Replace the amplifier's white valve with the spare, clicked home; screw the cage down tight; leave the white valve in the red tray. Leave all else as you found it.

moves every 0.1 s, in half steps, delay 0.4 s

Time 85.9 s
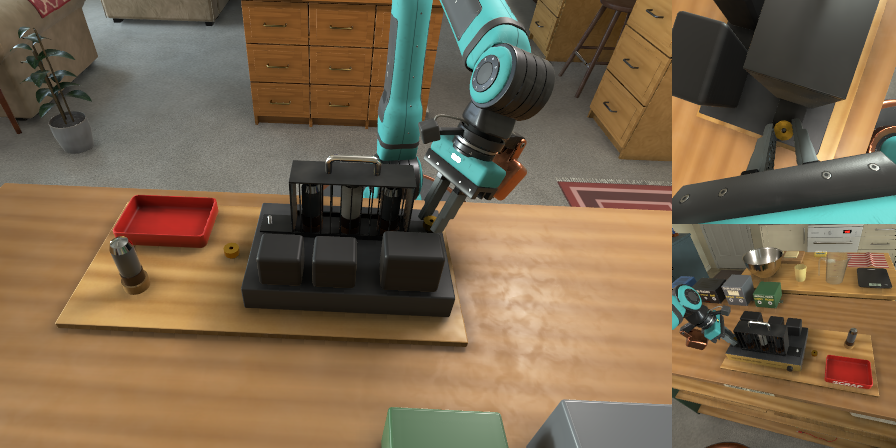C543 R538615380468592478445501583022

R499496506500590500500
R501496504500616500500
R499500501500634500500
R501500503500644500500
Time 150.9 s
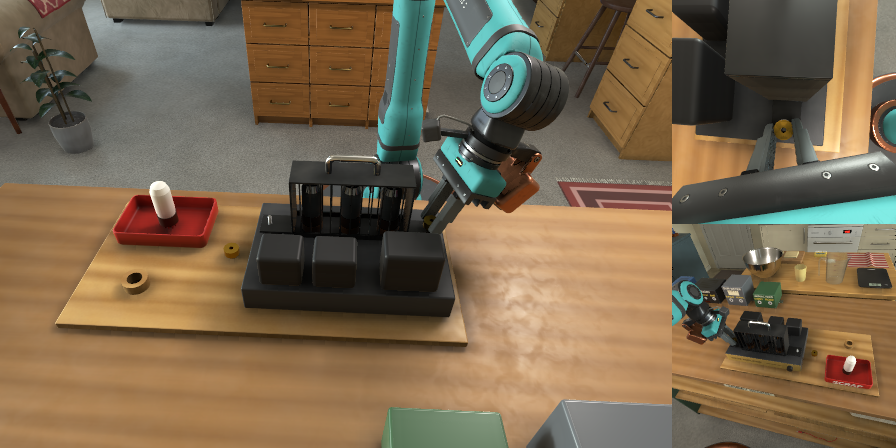C543 R538616381462592496486499599022

R502498499499604503500
R501498499500568503500
hold
hold
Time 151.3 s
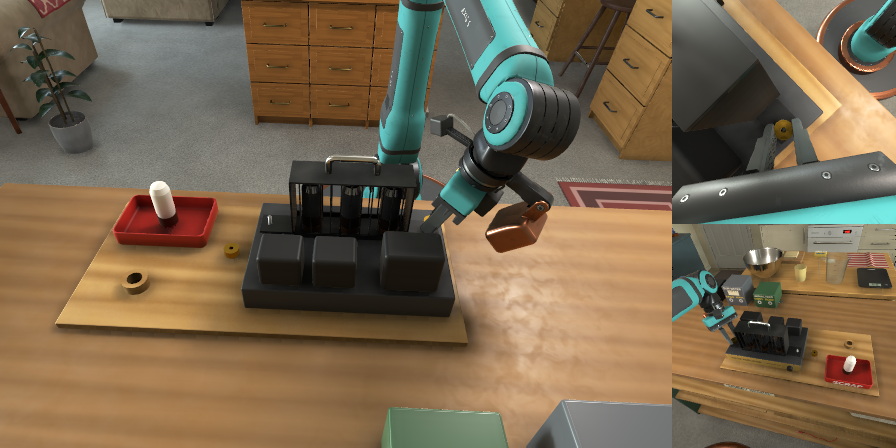C543 R538616381471592525563499578022

R501498498499504502500
hold
hold
R500498500499474502513
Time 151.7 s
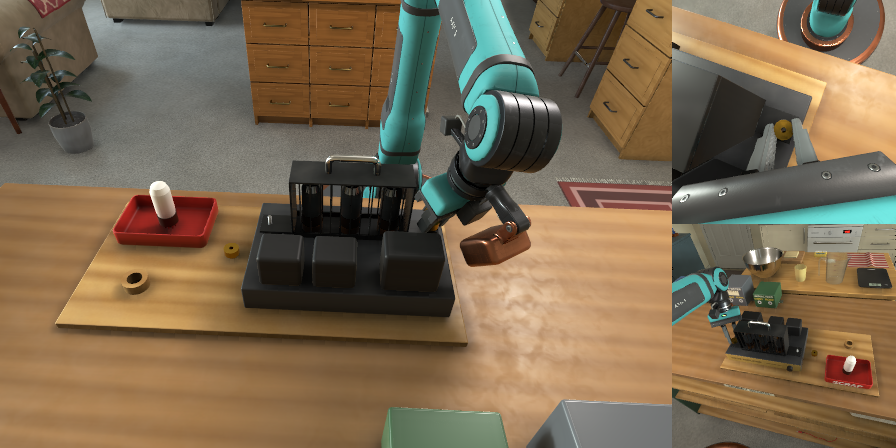C543 R538616381482592535587499549022

R500498500499446502500
R499498502497408501500
R500496503497382500500
R497496503499362499500
R500498500500352500500
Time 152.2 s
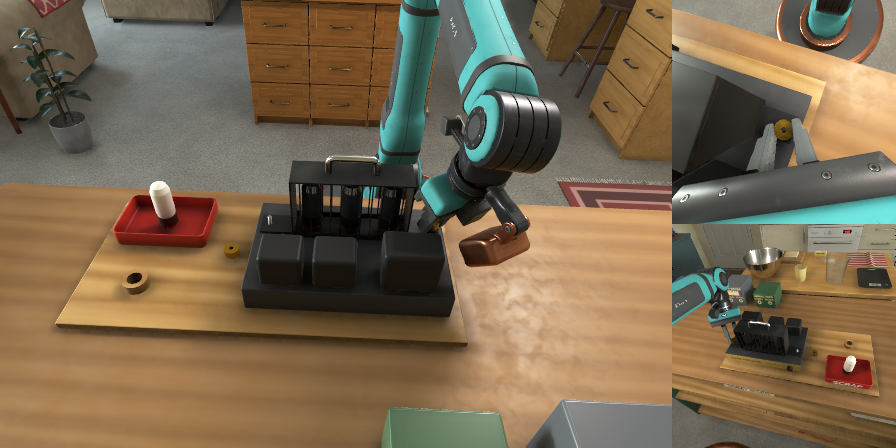C543 R538616381481592534587499550030

R498498501500350500500
R500496500498350501500
R500496500498358500500
R500496500498366500500
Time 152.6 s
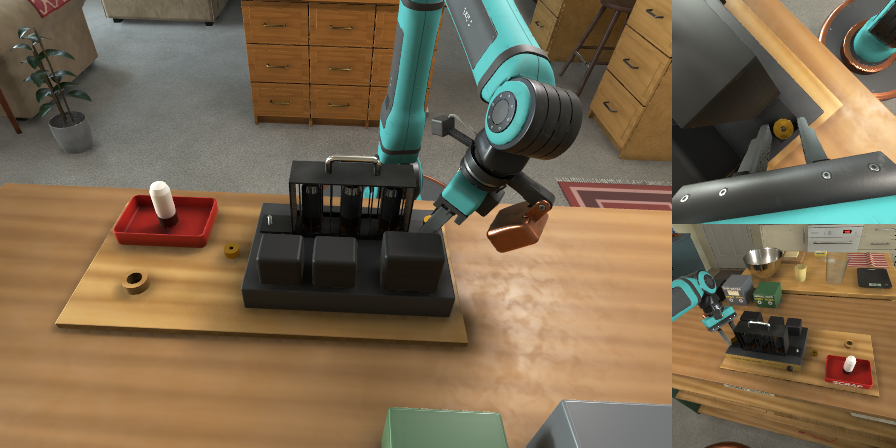C543 R538616381466592518546500589035

R500498500500380500500
R499498502499394502500
R500498503499438502500
R500496503498496501465
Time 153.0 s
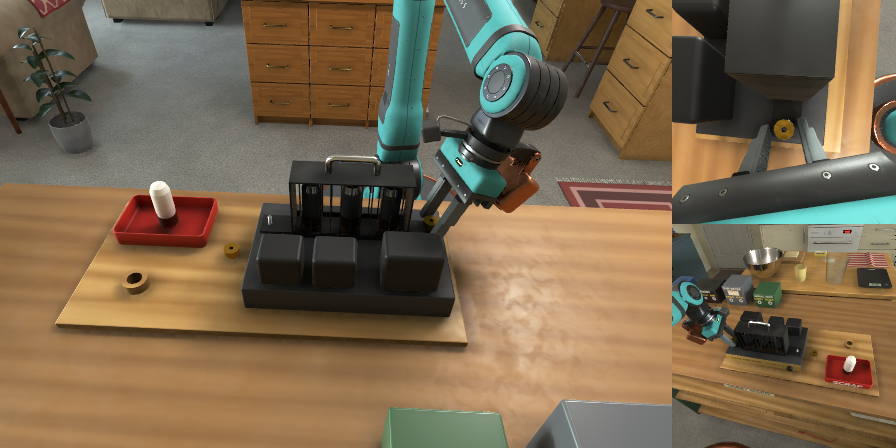C543 R538616381464592487466500594035

R501498502500554500500
R500498500500596500500
R498498501500620500500
R499498501500636500500
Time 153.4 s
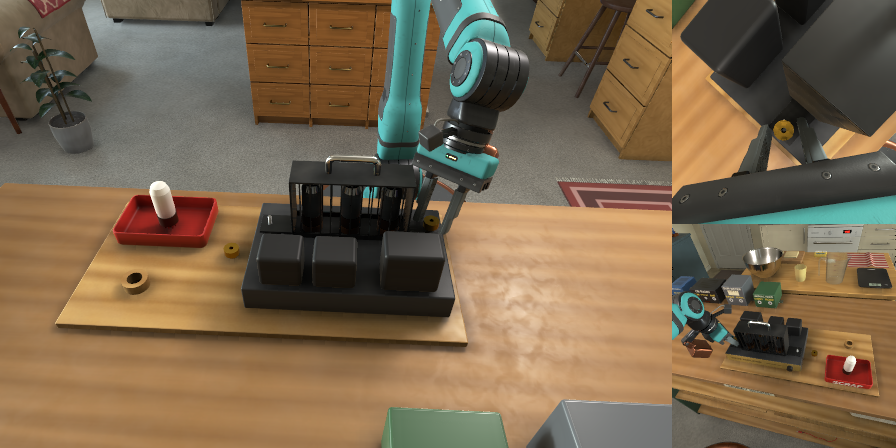C543 R538616381477592469419500558035

R499498502499646502500
R499498502499652502500
R500498502498654502500
R500498502498654502500
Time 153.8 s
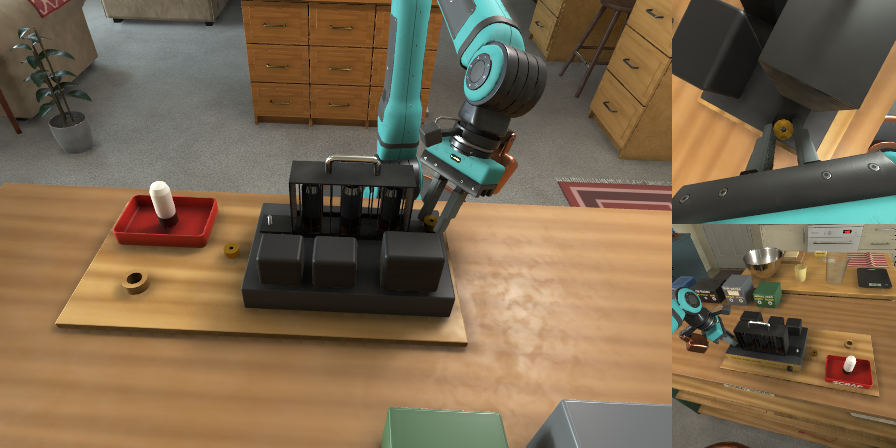C543 R538616381467592480446499584024

R499498502499646502500
R499498503499628503500
R498498501500594503500
R499498501500532503500
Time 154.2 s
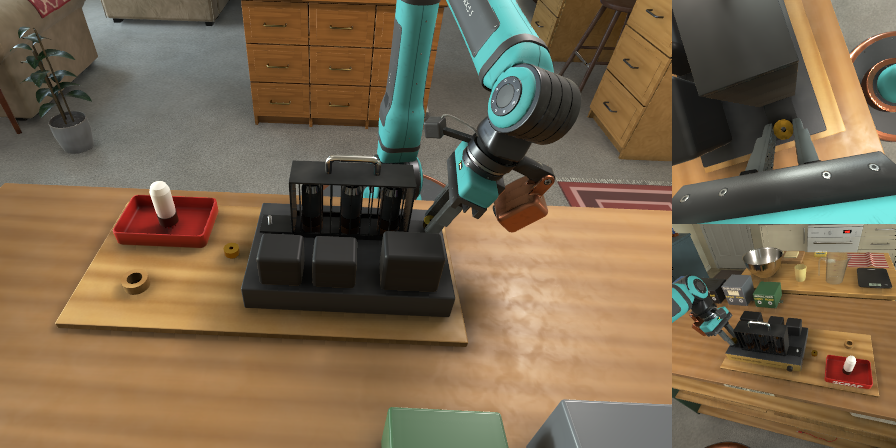C543 R538616381463592510525499597024

R499498502499470502511
R499498502499412502500
R500498500499378502500
R499496502499356502500
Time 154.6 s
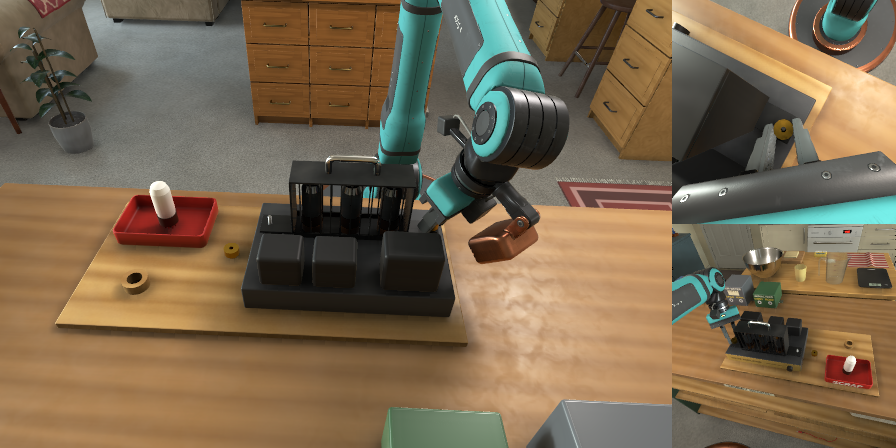C543 R538616381479592532583499556024

R500498500500348500500
R498496501500344500500
R500496500500348500500
R498496500498354500500
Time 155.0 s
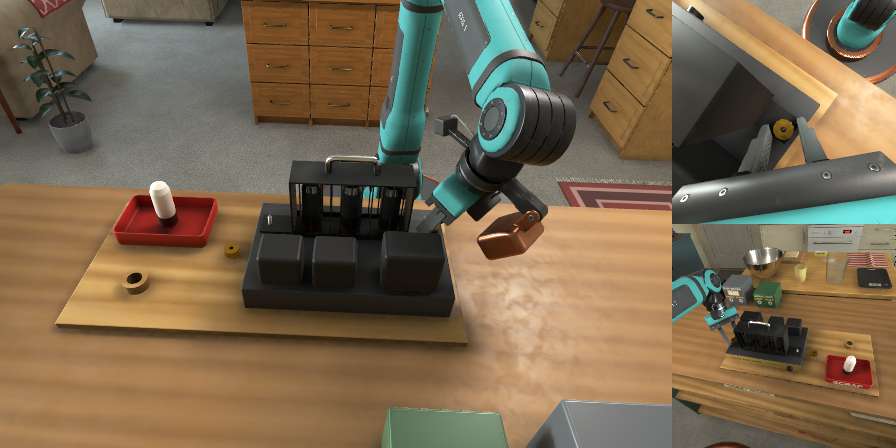C543 R538616381470592524563500578035

R500498500498364500500
R500498500497378501500
R502498501499396502500
R500498503499448501500
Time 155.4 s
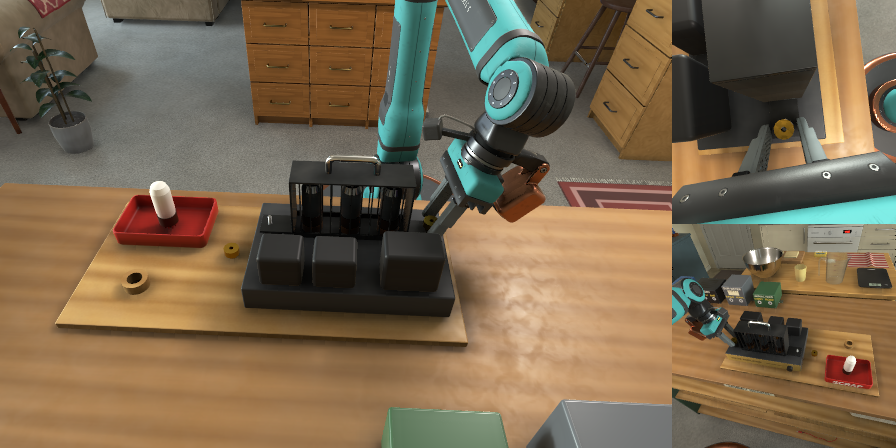C543 R538616381462592494484500599035

R500496503500506500465
R501498502500562500500
R501498502500598500500
R498498501500620500500
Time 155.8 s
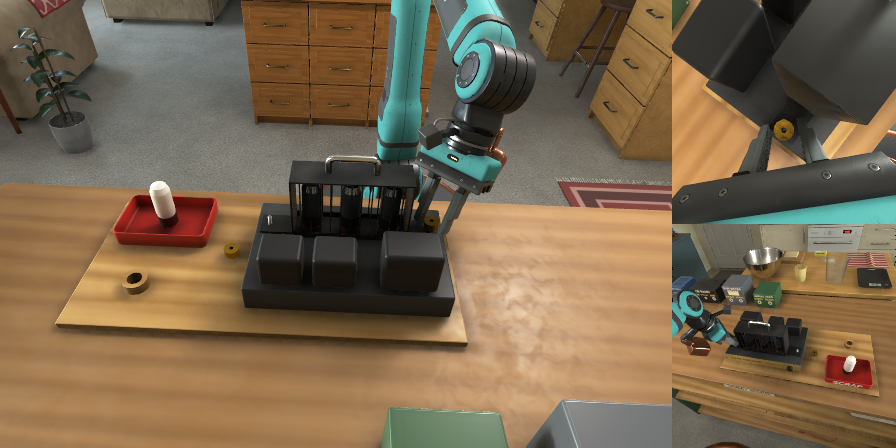C543 R538616380473592472428500570035

R499498502500634500500
R499498502500642500500
R499498502500650500500
R500498502500652502500
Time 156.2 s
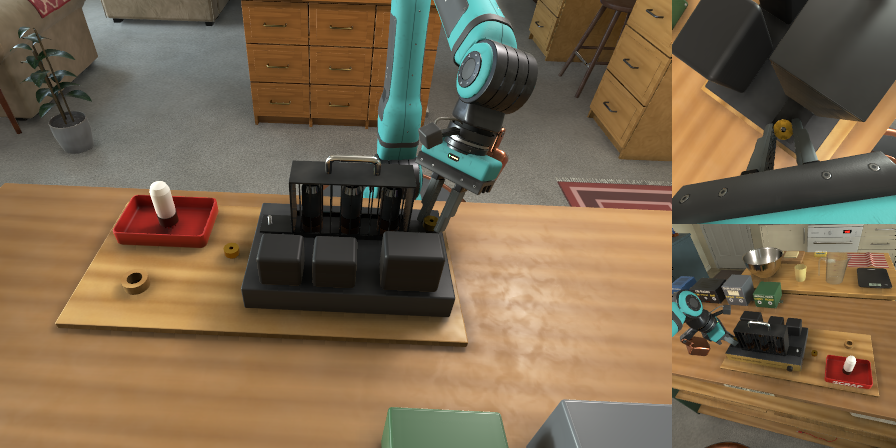C543 R538616381471592475435500576022

R500498502500650502500
R501498502501640502500
R499498503501620502500
R498498501501590502500
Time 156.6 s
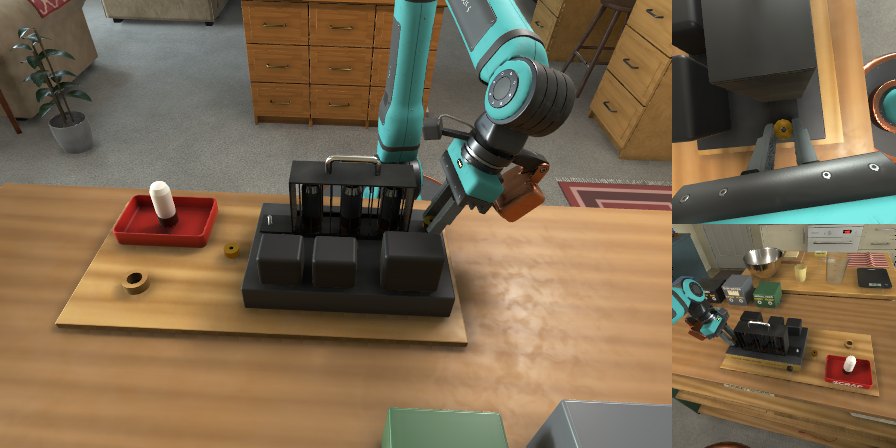C543 R538616381462592502504500600022

R499498501500554503500
hold
hold
hold
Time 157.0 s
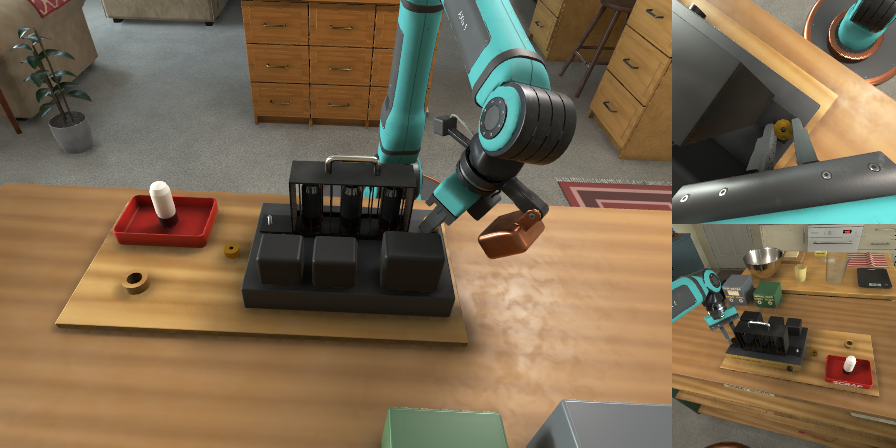C543 R538616381474592529574499568022

hold
R499498502500476500513
R499498502500446500500
R499498502500408500500
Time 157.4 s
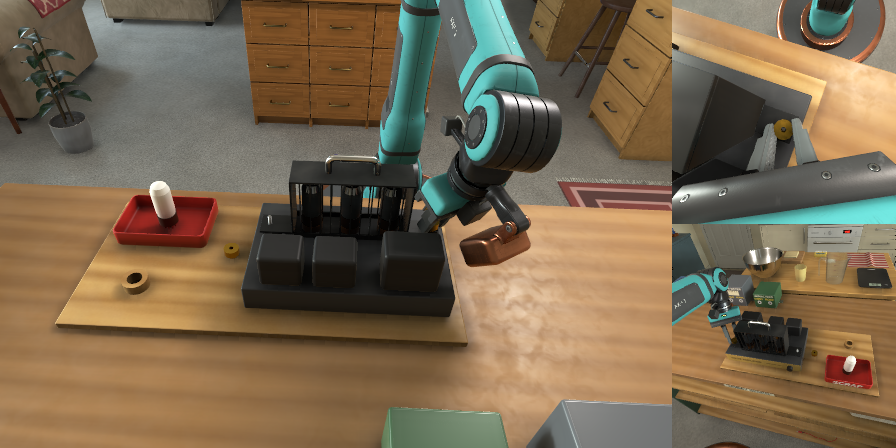C543 R538616381482592534587499549022

R499498502499382502500
R499496501499362501500
R500498500498352501500
R500496500500350500500
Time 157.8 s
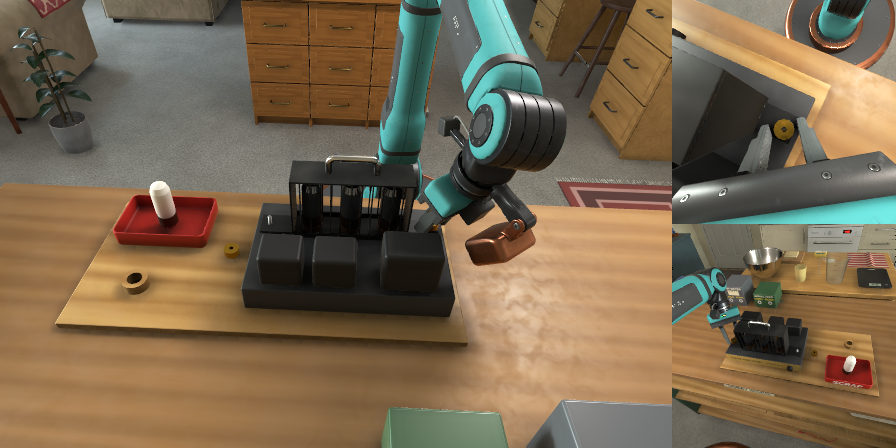C543 R538616381477592531579499562035

R500496500500350500500
R500496500500358500500
R500498500498364500500
R500498500498378499500
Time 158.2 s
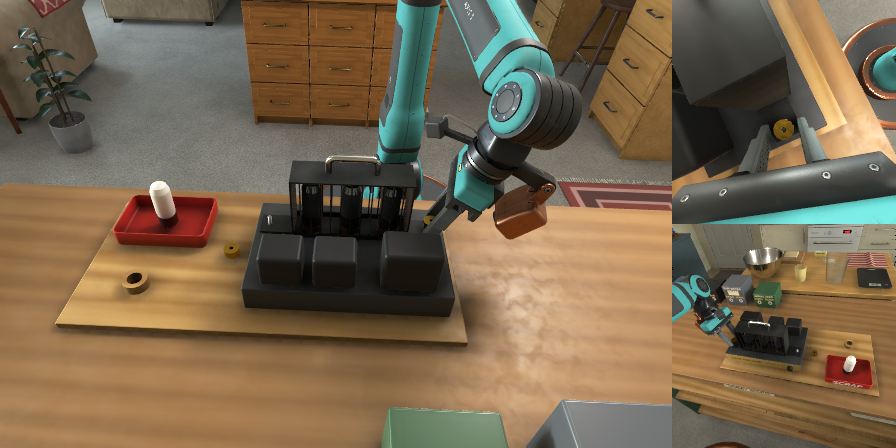C543 R538616381463592510526500596035

R499498502497394501500
R500496503499440502500
R500496503498498501465
R501498502500554500500
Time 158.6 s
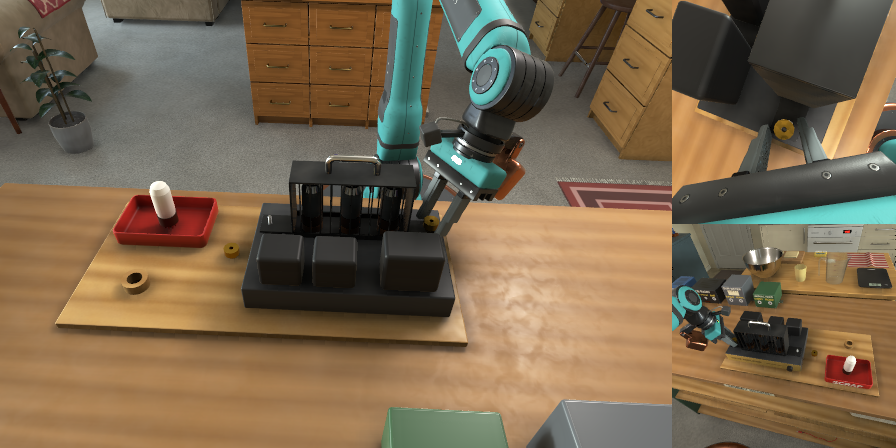C543 R538616381467592481449500586035

R498498501500594500500
R500498503500620500500
R499498501500636500500
R501498503500646500500
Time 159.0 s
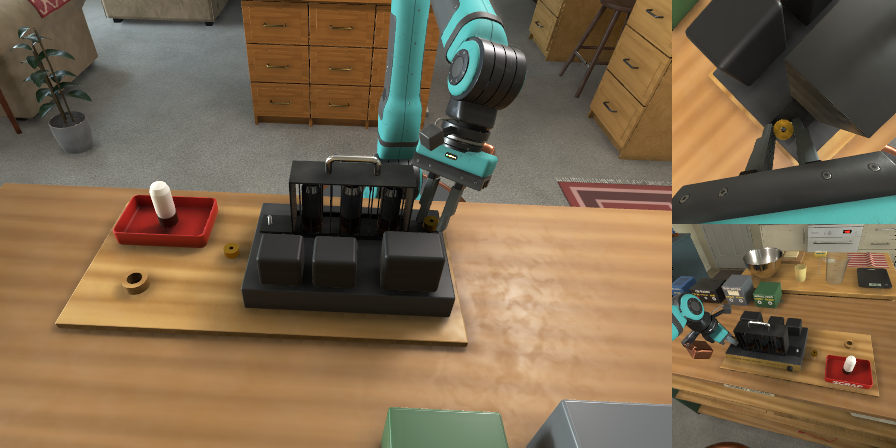C543 R538616381476592469420500561024

R499498502500652500500
R500498502500656502500
R500498502500656502500
R500498502500648502500
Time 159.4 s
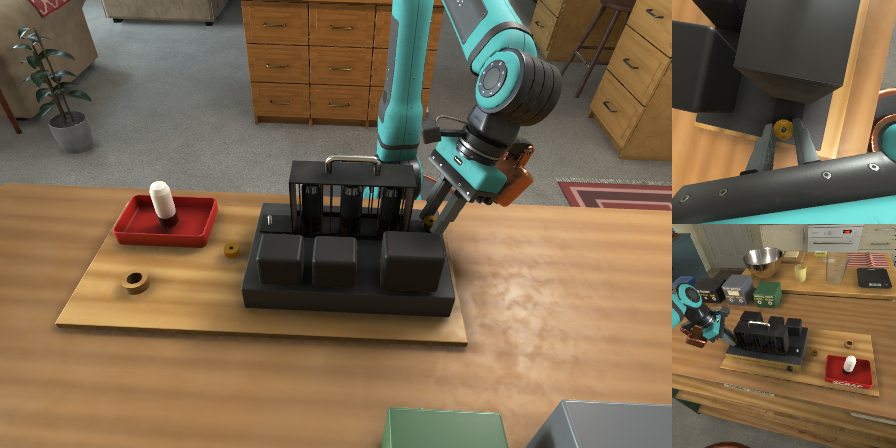C543 R538616381463592490472500596024

R499498503499628503500
R500498503500594503500
R499498501500532503500
R499498502499470502511
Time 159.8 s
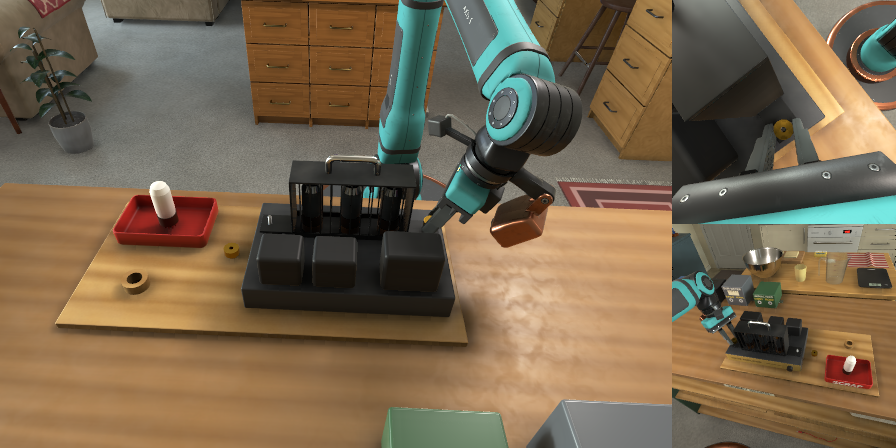C543 R538616381468592521554499584024

R499500502499412502500
R499498502499378502500
R499498502499356502500
R500498500500348500500
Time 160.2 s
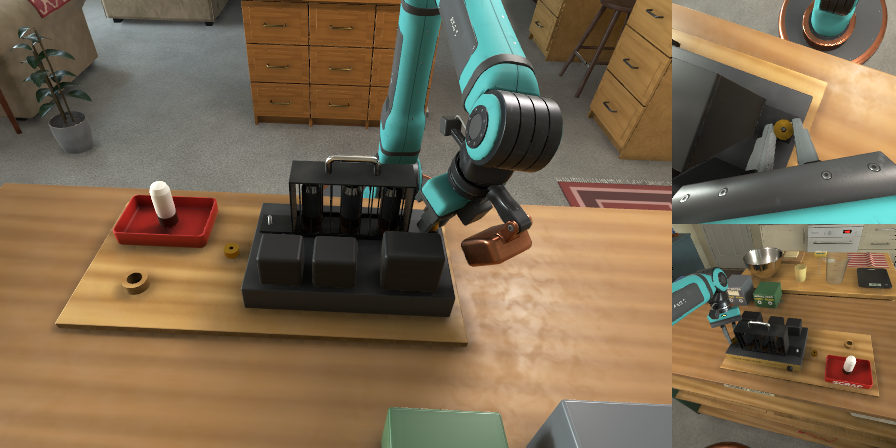C543 R538616381480592533585499553026

R500496500500344500500
R500496500500348500500
R500496500498354500500
R500498500498364500500
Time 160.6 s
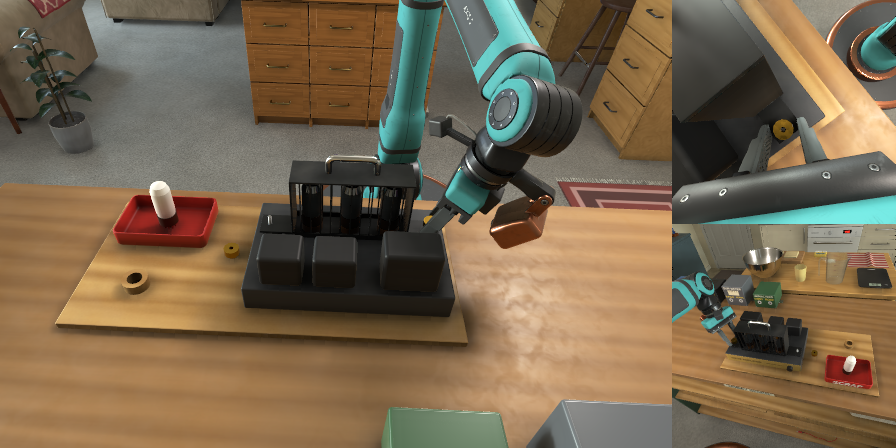C543 R538616381464592514536500593035

R500498500497378501500
R500496500499396502500
R500496503499448501500
R500496503500506500465
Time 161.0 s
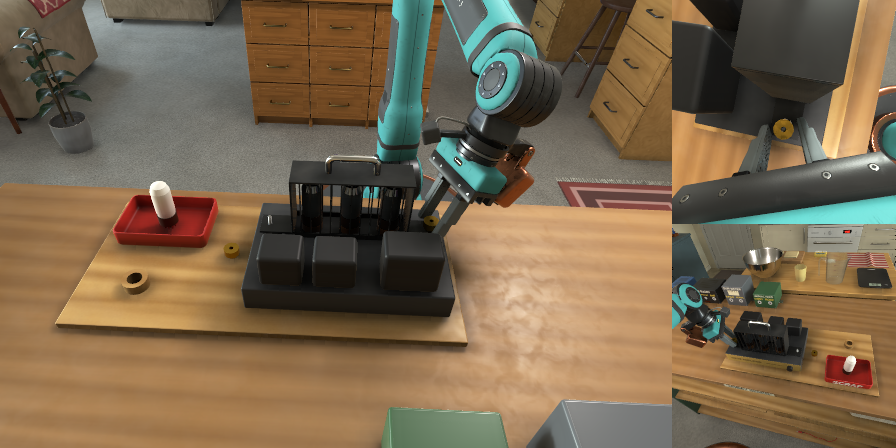C543 R538616381466592483455500589035

R501498502500562500500
R500500500500598500500
R498500501500620500500
R499500502500634500500
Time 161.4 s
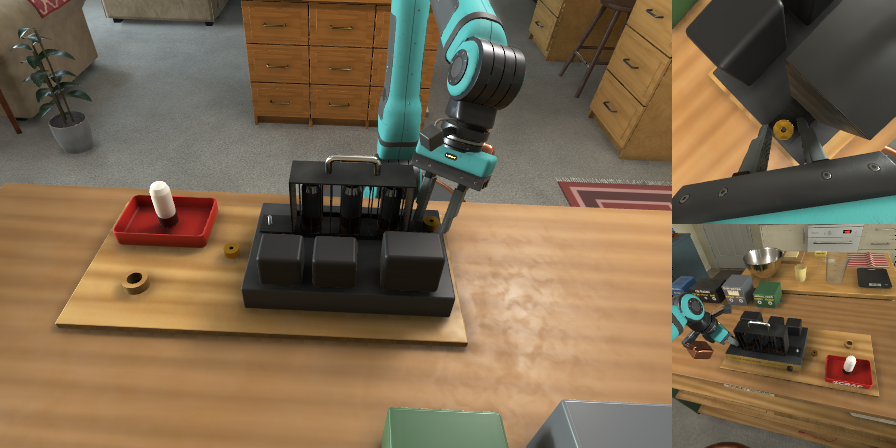C543 R538616381478592468418500557033

R499500502500644500500
R499500502500650500500
R500500502500652502500
R500500502500650502500
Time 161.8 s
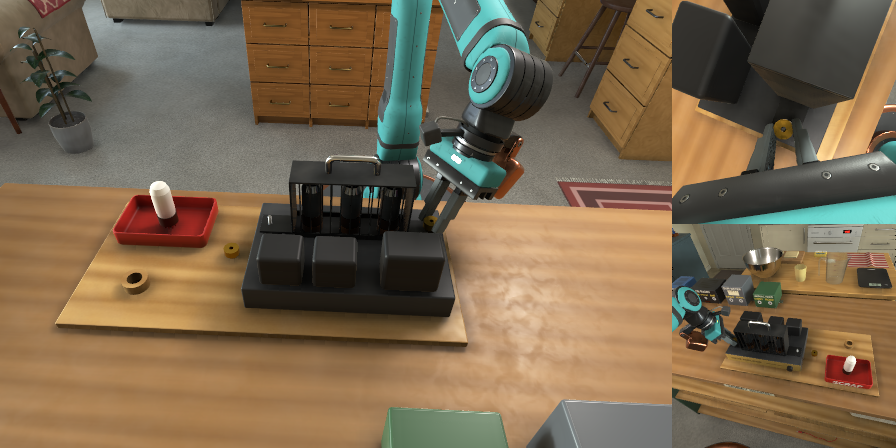C543 R538616381465592483456500590022

R499498502501640502500
R499498503499620503500
R500498503500590503500
R499498501500554503500
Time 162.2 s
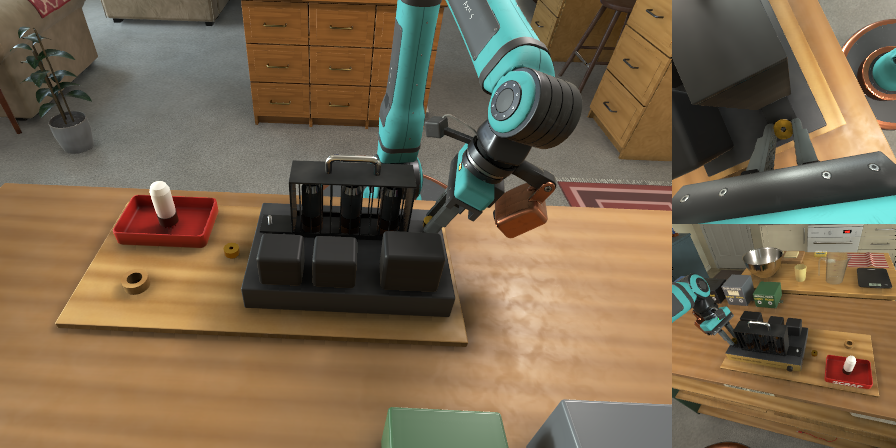C543 R538616381464592514535499594022

hold
hold
hold
hold
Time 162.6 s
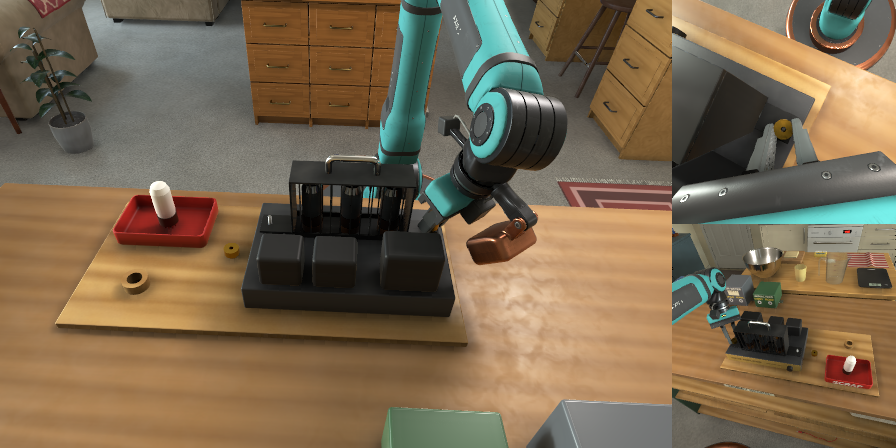C543 R538616381480592533584499554022

R499500502499476502513
R499500502499446502500
R499500502499408502500
R499496502500382500500
R499496501500362500500
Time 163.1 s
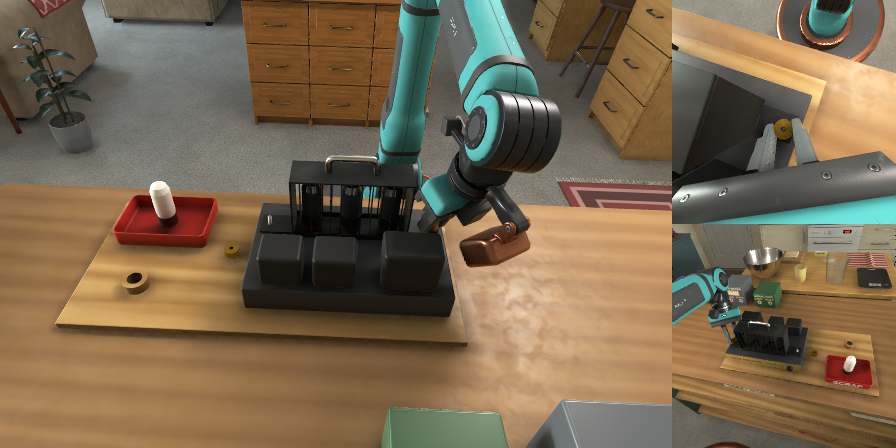C543 R538616381482592534587499549022

R500496500500352500500
R500498500500350500500
R500496500500350500500
R500498500498358500500
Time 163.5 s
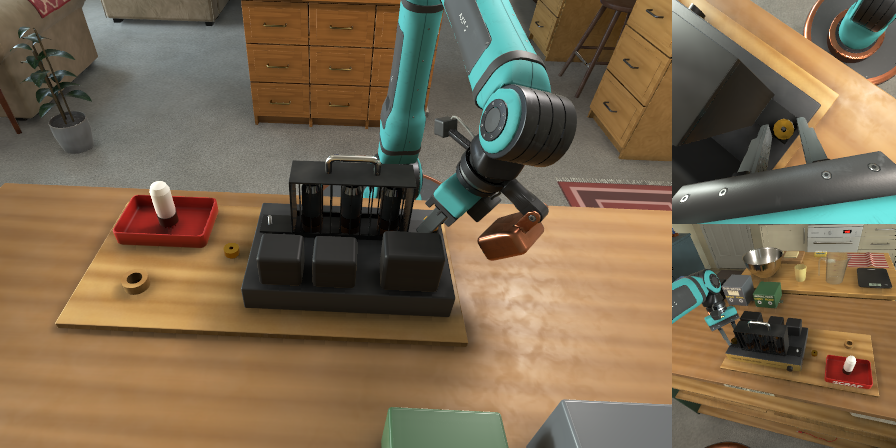C543 R538616381470592524562500579035

R500496502498364500500
R499496502498378499500
R499496502499394502500
R500498500499440502500
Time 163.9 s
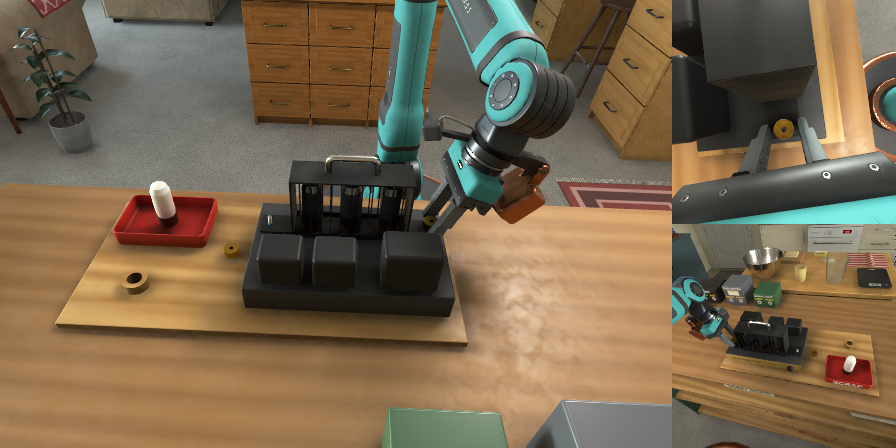C543 R538616381462592495485499599035

R501498502498498501465
R501498502500554500500
R500498503500594500500
R500498503500620500500
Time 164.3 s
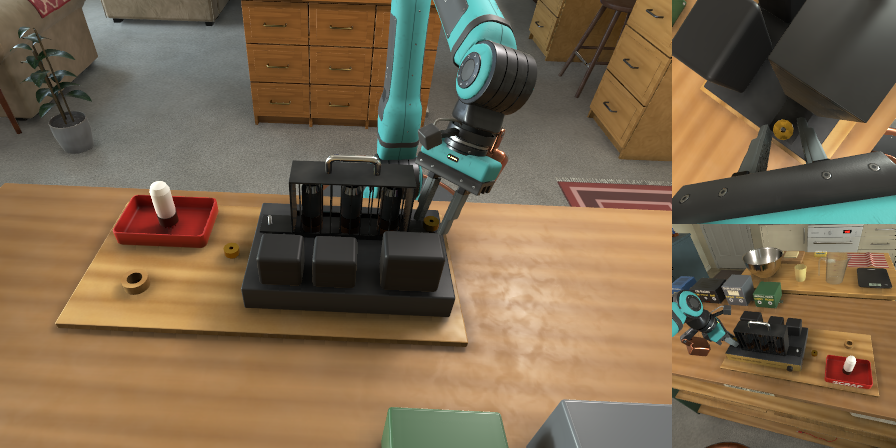C543 R538616381475592471425500566035

R500498503500636500500
R501498503500646500500
R501498503500652500500
R500498502500656500500
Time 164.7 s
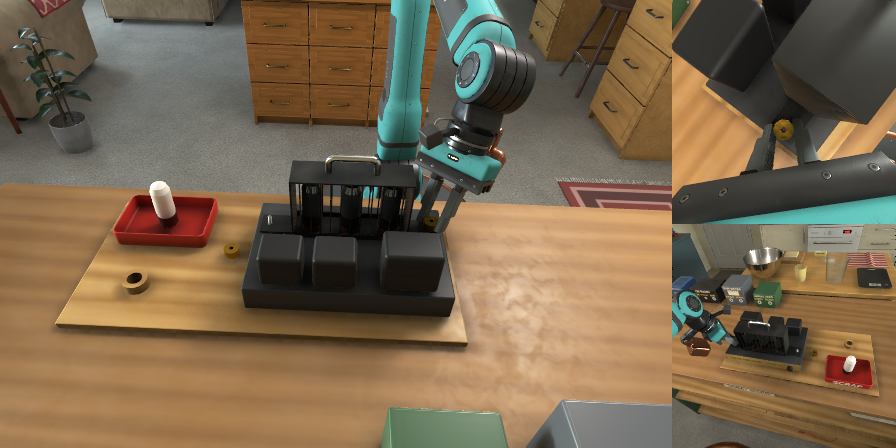C543 R538616381473592472428500569024

R500498502500656502500
R500498502499648502500
R501498502499628503500
R500498503500592503500
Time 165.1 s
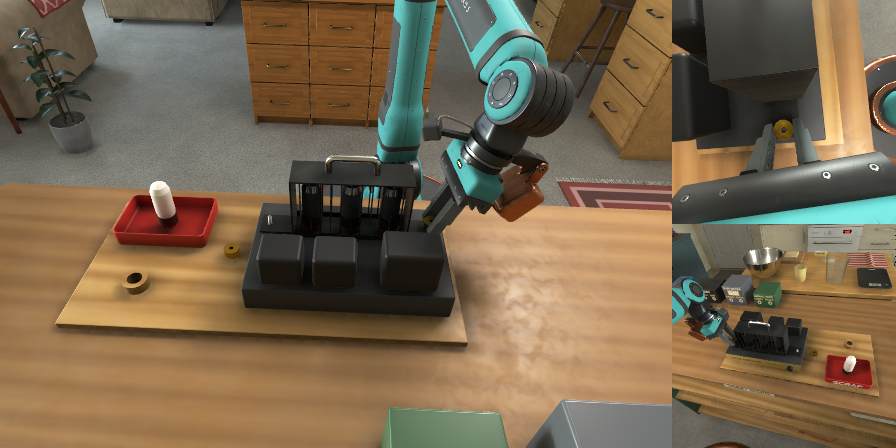C543 R538616381462592502503499600024

R499498501500532503500
R499498502499470502511
R499500502499414502500
R500498500499378502500
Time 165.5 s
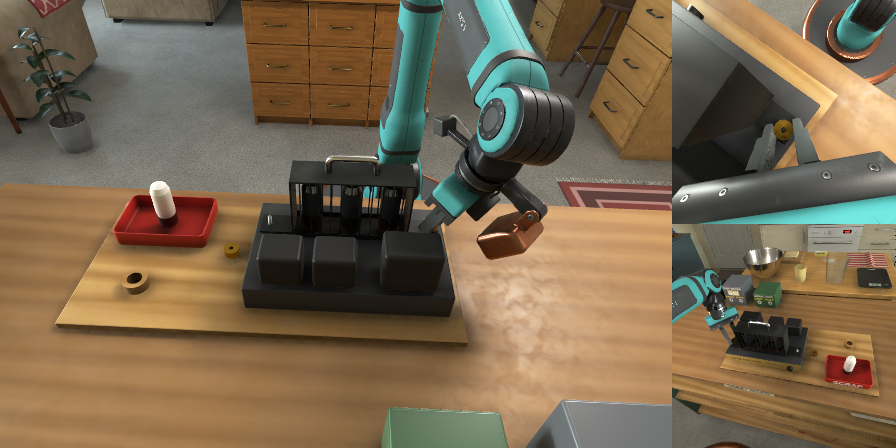C543 R538616381475592529575499566024

R499498502499356502500
R500498500500346500500
R498496501500344500500
R500496500500348500500
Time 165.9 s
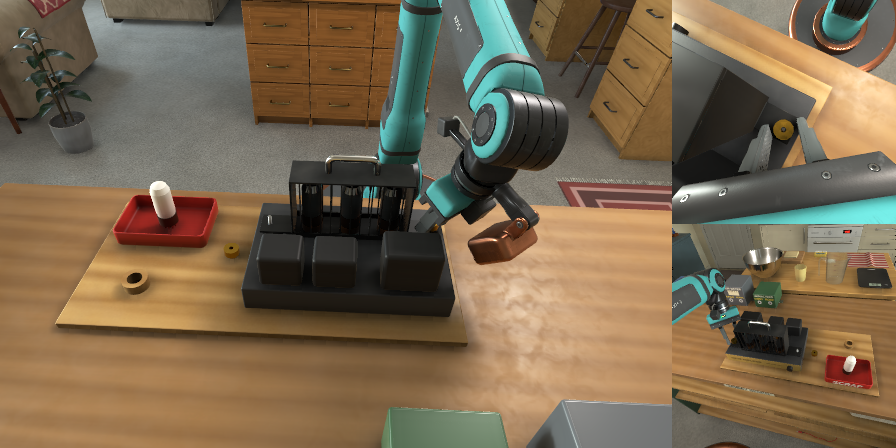C543 R538616381475592529575499566035

R500496500498356500500
R500498500498364500500
R500496500497378501500
R500496500499396502500
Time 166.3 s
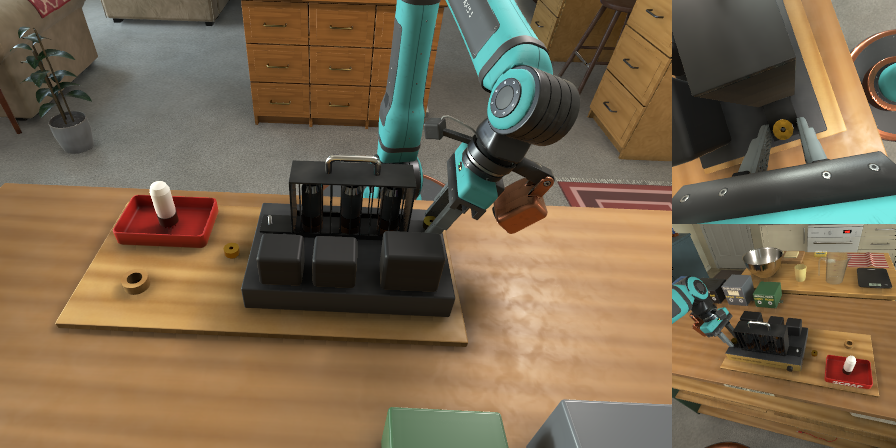C543 R538616381462592502504500600035

R501498501499448501500
R501498502500506500465
R501500502500562500500
R500498503500598500500
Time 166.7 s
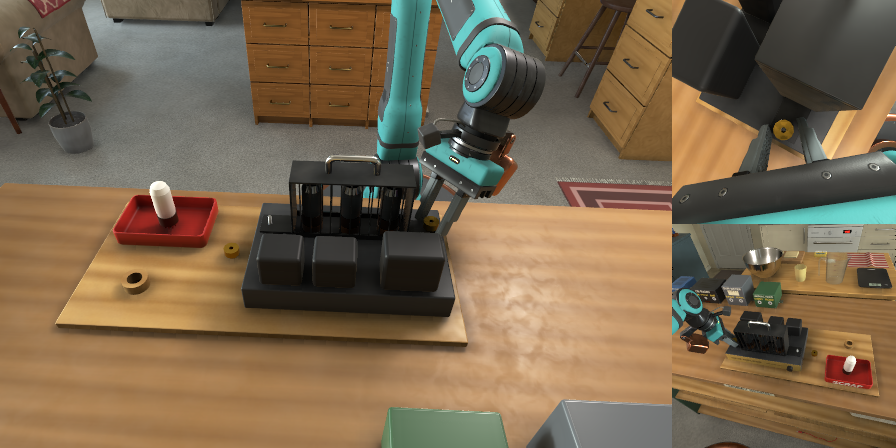C543 R538616381472592474434500575035

R498498501500620500500
R499498502500634500500
R499498502500642500500
R499498502500650500500
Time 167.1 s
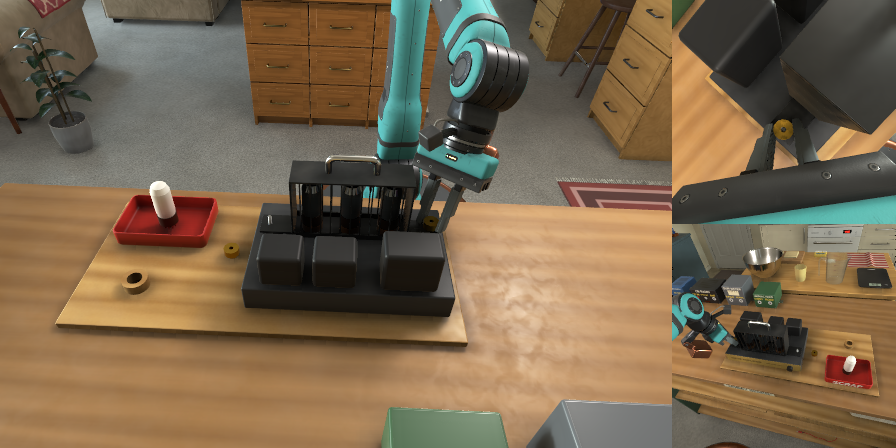C543 R538616381475592471425500566023

R500498502500652502500
R500498502500650502500
R499498502501638502500
R499498503501620502500
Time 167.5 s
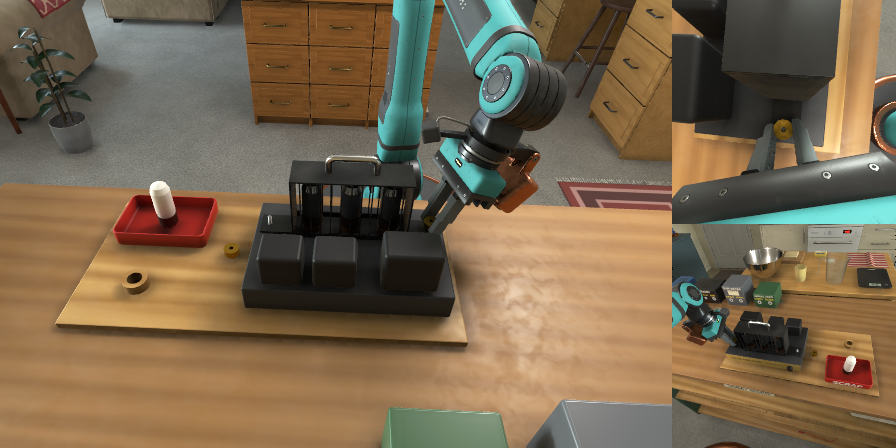C543 R538616381462592494484500599022

R500498503500590503500
R499496501500554503500
R499496502500526503500
hold
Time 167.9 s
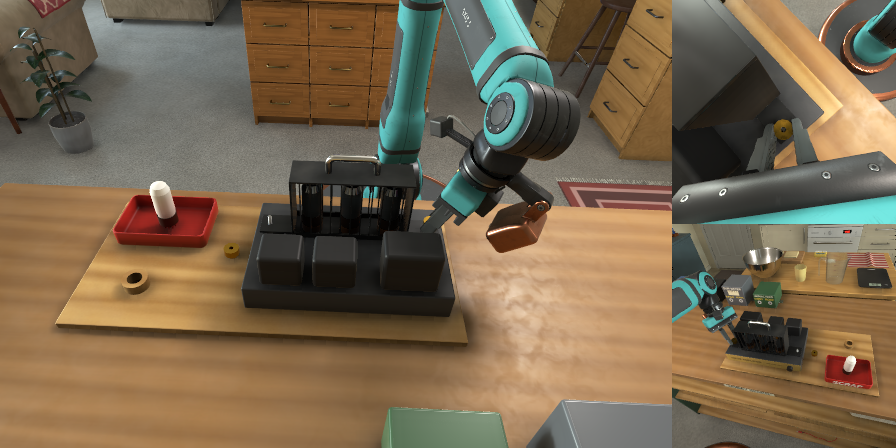C543 R538616381470592524561499579022

hold
hold
R499498502499474502513
R499498502499446502500
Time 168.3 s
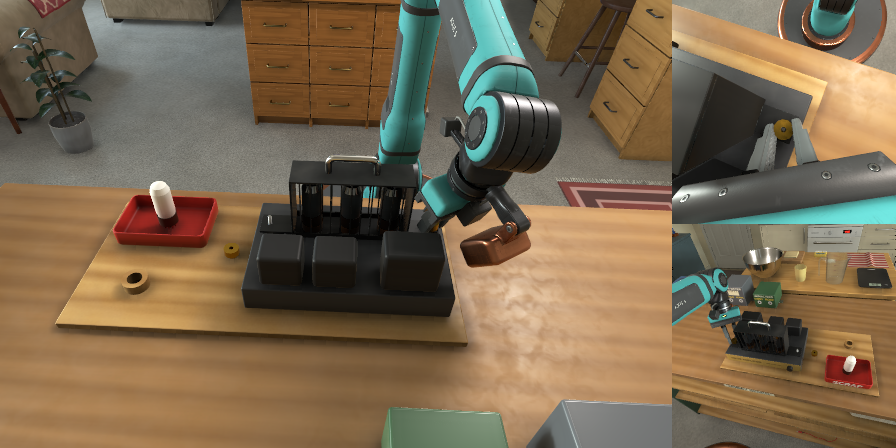C543 R538616381481592534587499549022

R499498502499408502500
R499496502500382500500
R499496501500362500500
R500498500500352500500
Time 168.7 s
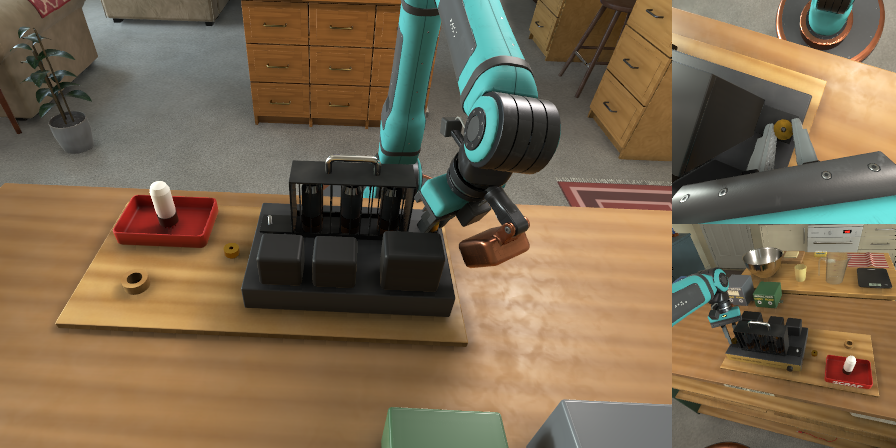C543 R538616381481592534587499550023

R500498500500350500500
R500498500498350501500
R500496500498358500500
R500496500498364500500
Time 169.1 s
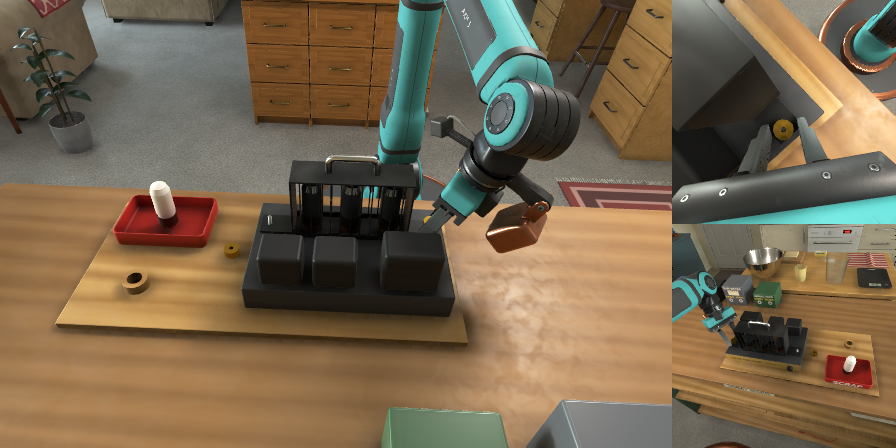C543 R538616381466592518546500589035

R500496500499378502500
R500498500499394502500
R502498501499440502500
R500496503500498500465
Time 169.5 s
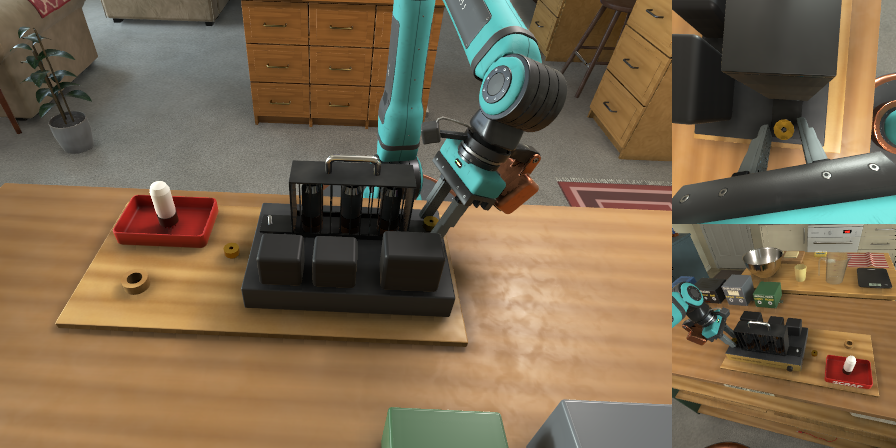C543 R538617381464592487466500594035

R500498503500554500500
R500498503500594500500
R498498501500620500500
R499498501500636500500
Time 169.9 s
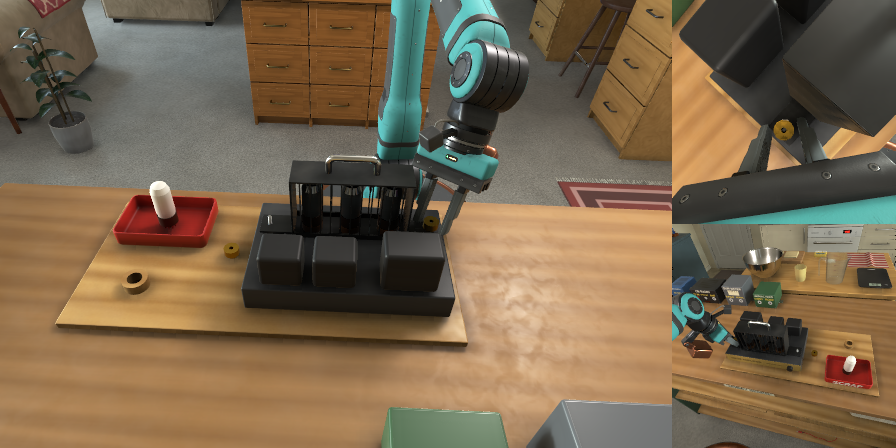C543 R538616381476592470421500561035

R499498502500646500500
R499498502499652502500
R500498502500656502500
R498498504500656502500
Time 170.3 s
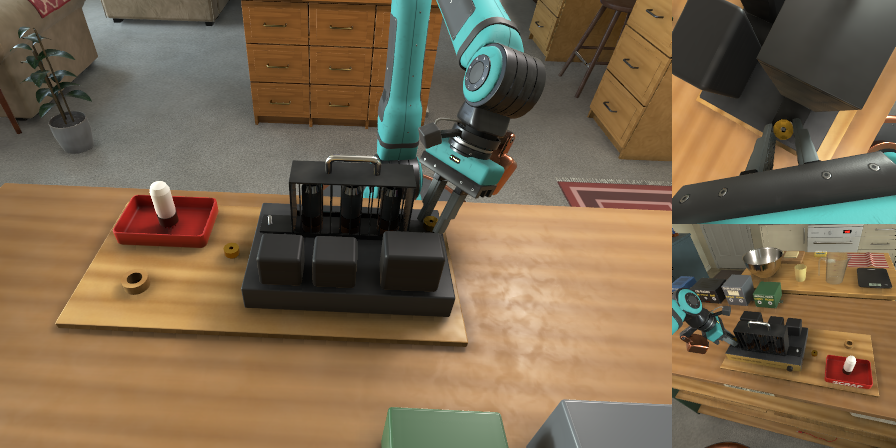C543 R538616381468592480446500584024

R499498502499648502500
R499498503499628503500
R500498503500592503500
R499498502500530503500
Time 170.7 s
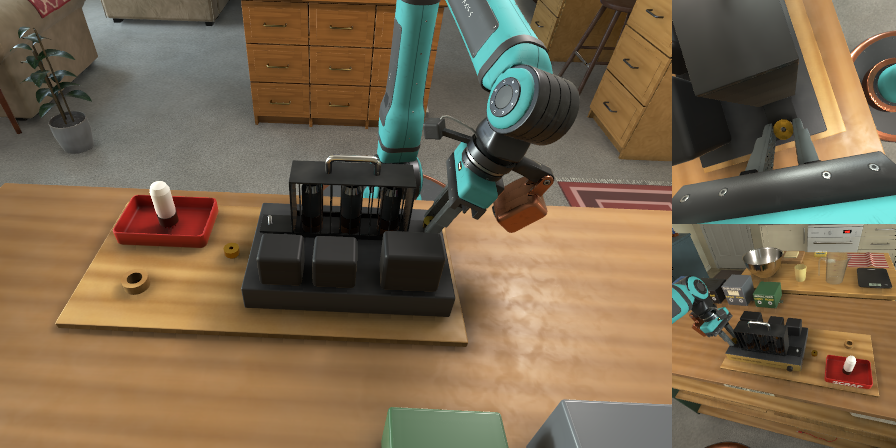C543 R538616381463592510524499597024

R499498502501468503511
R499498502499412502500
R499498502499378502500
R499498501500358500500
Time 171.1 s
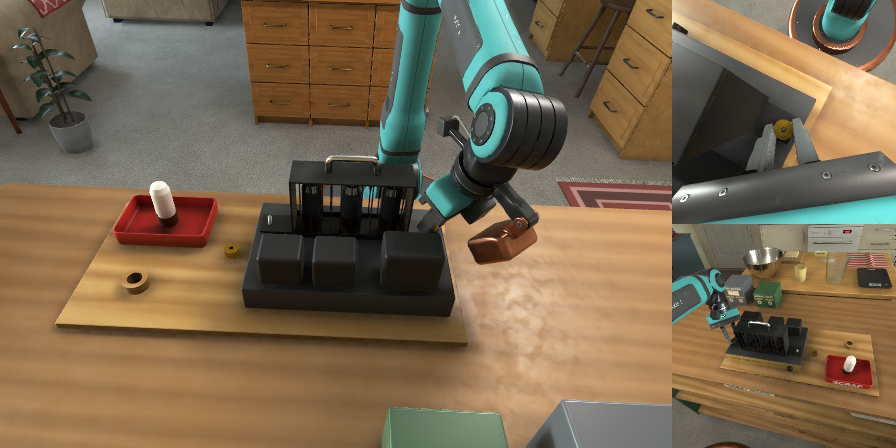C543 R538616381479592532583499556024

R500498500500348500500
R500498500500346500500
R500496500498348501500
R498496500498354500500
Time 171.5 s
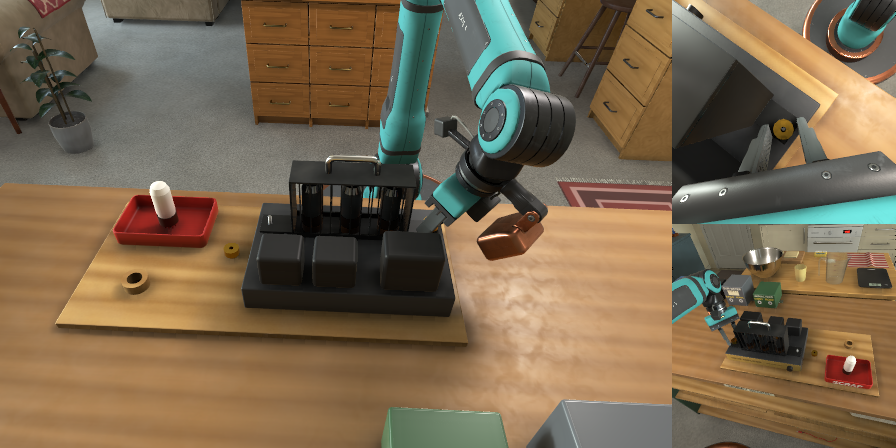C543 R538616381470592524562500578035

R500496500498362500500
R500498500499378502500
R500498500499396502500
R500498500499446501500
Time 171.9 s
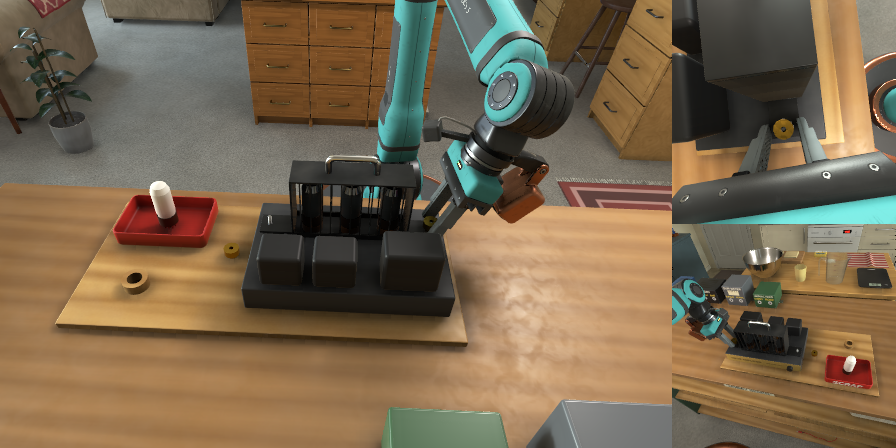C543 R538617381462592494484500599035

R498496501500500500481
R501498502500556500500
R500498503500592500500
R500498503500614500500
